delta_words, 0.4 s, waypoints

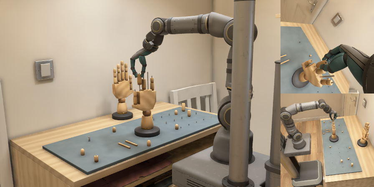R -11 203 1302, 2 100 1, -85 2 53, 11, tips 13 25 105, 20 48 106, 5 49 106. Base. Camera 474, -1 21 98, 100 3 0

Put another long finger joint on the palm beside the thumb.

R right 1 down 27 open 4t500497500i500503500m500503500 B500500500
